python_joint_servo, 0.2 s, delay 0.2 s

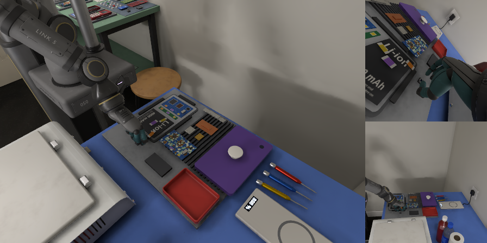R joints 76 40 70 138 -120 29 93, 434 -30 25, 0 0 -100, 100 -5 0, 10, tips 15 23 90, 15 55 91, 6 36 62. Torso joints 470. Base. Camera 807 -229 501, -48 51 -71, 75 67 -3
arm.servo_j([1.320, 0.703, 1.221, 2.411, -2.090, 0.498, 1.621])
arm.gripper.move(0.010)
arm.move_thumb(0.015, 0.023, 0.090)
arm.move_index(0.015, 0.055, 0.091)
arm.move_middle(0.006, 0.036, 0.062)
torso.move(0.470)
base.move(0.000, 0.000, 0.000)

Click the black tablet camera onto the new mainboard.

arm.servo_j([1.305, 0.732, 1.199, 2.405, -2.124, 0.517, 1.634])
arm.move_thumb(0.015, 0.024, 0.090)
arm.move_index(0.014, 0.055, 0.091)
base.move(0.000, 0.000, -0.001)
